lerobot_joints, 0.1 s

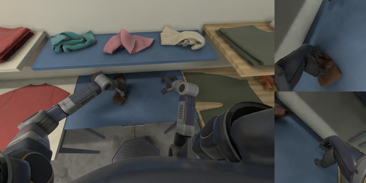R joints 52 -2 -32 112 19 -65 -25, 468 -268 883, 21 1 -98, 98 7 21, 42, tips 15 18 124, 21 75 125, 4 75 125, -13 76 122, -28 77 109. L joints 33 51 -89 86 47 -57 8, 486 25 833, -7 7 -100, -68 73 10, 42, tips 15 -18 124, 21 -75 125, 4 -76 125, -13 -76 122, -28 -78 109. Torso joints 617. Base. Head -10 58. Camera 101 -12 1463, 52 -9 -85, -17 -99 0
{"right_j1.pos": 52.2, "right_j2.pos": -1.5, "right_j3.pos": -32.0, "right_j4.pos": 111.9, "right_j5.pos": 19.0, "right_j6.pos": -65.3, "right_j7.pos": -25.3, "right_grip.pos": 44, "right_thumb_x.pos": 14.8, "right_thumb_y.pos": 18.2, "right_thumb_z.pos": 124.2, "right_index_x.pos": 21.1, "right_index_y.pos": 75.4, "right_index_z.pos": 125.2, "right_middle_x.pos": 4.1, "right_middle_y.pos": 75.3, "right_middle_z.pos": 125.1, "right_ring_x.pos": -12.6, "right_ring_y.pos": 76.0, "right_ring_z.pos": 121.5, "right_little_x.pos": -27.6, "right_little_y.pos": 77.4, "right_little_z.pos": 109.3, "left_j1.pos": 32.8, "left_j2.pos": 51.1, "left_j3.pos": -89.1, "left_j4.pos": 85.9, "left_j5.pos": 46.8, "left_j6.pos": -57.0, "left_j7.pos": 7.9, "left_grip.pos": 44, "left_thumb_x.pos": 14.8, "left_thumb_y.pos": -18.2, "left_thumb_z.pos": 124.1, "left_index_x.pos": 20.9, "left_index_y.pos": -75.1, "left_index_z.pos": 125.4, "left_middle_x.pos": 3.9, "left_middle_y.pos": -75.7, "left_middle_z.pos": 125.2, "left_ring_x.pos": -12.6, "left_ring_y.pos": -75.7, "left_ring_z.pos": 121.6, "left_little_x.pos": -27.9, "left_little_y.pos": -78.0, "left_little_z.pos": 108.8, "t1.pos": 616.8, "forward.pos": 0.0, "left.pos": 0.0, "turn_left.pos": 0.0, "pan.pos": -9.9, "tilt.pos": 58.1}

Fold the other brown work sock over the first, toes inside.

{"right_j1.pos": 52.2, "right_j2.pos": -1.5, "right_j3.pos": -32.0, "right_j4.pos": 111.9, "right_j5.pos": 19.0, "right_j6.pos": -65.3, "right_j7.pos": -25.3, "right_grip.pos": 44, "right_thumb_x.pos": 14.8, "right_thumb_y.pos": 18.1, "right_thumb_z.pos": 124.2, "right_index_x.pos": 21.1, "right_index_y.pos": 75.5, "right_index_z.pos": 125.2, "right_middle_x.pos": 4.1, "right_middle_y.pos": 75.8, "right_middle_z.pos": 125.0, "right_ring_x.pos": -12.6, "right_ring_y.pos": 76.1, "right_ring_z.pos": 121.5, "right_little_x.pos": -27.5, "right_little_y.pos": 77.4, "right_little_z.pos": 109.3, "left_j1.pos": 33.3, "left_j2.pos": 50.2, "left_j3.pos": -89.1, "left_j4.pos": 85.7, "left_j5.pos": 46.0, "left_j6.pos": -54.8, "left_j7.pos": 7.4, "left_grip.pos": 44, "left_thumb_x.pos": 14.9, "left_thumb_y.pos": -17.9, "left_thumb_z.pos": 124.3, "left_index_x.pos": 20.9, "left_index_y.pos": -75.0, "left_index_z.pos": 125.4, "left_middle_x.pos": 3.9, "left_middle_y.pos": -75.6, "left_middle_z.pos": 125.3, "left_ring_x.pos": -12.0, "left_ring_y.pos": -75.0, "left_ring_z.pos": 121.5, "left_little_x.pos": -27.9, "left_little_y.pos": -78.0, "left_little_z.pos": 108.8, "t1.pos": 616.8, "forward.pos": 0.0, "left.pos": 0.2, "turn_left.pos": 0.0, "pan.pos": -9.9, "tilt.pos": 58.1}
